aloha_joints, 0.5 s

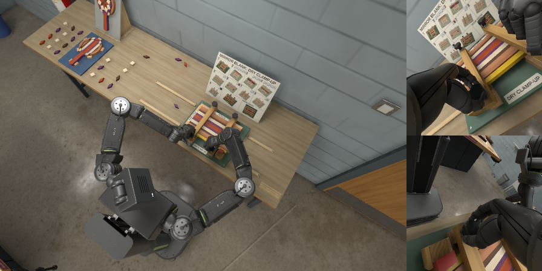R joints 90 30 -99 77 129 -76 -86, 505 -74 108, 0 0 -100, -58 81 0, 28, tips 13 18 105, 21 59 106, 5 59 105, -8 33 53, -17 33 48. L joints 105 33 -116 118 52 -68 98, 505 78 108, 0 0 -100, -100 -1 0, 27, tips 11 -19 104, 20 -60 105, 5 -58 104, -8 -34 53, -18 -33 48. Torso joints 734. Base. Camera 107 -295 1355, 32 23 -92, 57 -82 0
[1.825, 0.575, -2.023, 2.062, 0.915, -1.193, 1.704, 0.34, 0.011, -0.019, 0.104, 0.020, -0.060, 0.105, 0.005, -0.058, 0.104, -0.008, -0.034, 0.053, -0.018, -0.033, 0.048, 1.568, 0.518, -1.720, 1.347, 2.250, -1.328, -1.496, 0.34, 0.013, 0.018, 0.105, 0.021, 0.059, 0.106, 0.005, 0.059, 0.105, -0.008, 0.033, 0.053, -0.017, 0.033, 0.048, 0.734, 0.000, 0.000, 0.000]

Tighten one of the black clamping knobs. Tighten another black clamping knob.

[1.883, 0.702, -2.112, 1.989, 1.172, -0.657, 0.818, 0.16, 0.015, -0.039, 0.099, 0.019, -0.050, 0.103, 0.005, -0.051, 0.103, -0.008, -0.034, 0.049, -0.017, -0.033, 0.044, 1.686, 0.704, -1.877, 1.691, 2.058, -0.800, -0.744, 0.17, 0.014, 0.032, 0.102, 0.019, 0.051, 0.104, 0.005, 0.054, 0.104, -0.008, 0.033, 0.049, -0.018, 0.034, 0.044, 0.734, 0.000, 0.000, 0.000]
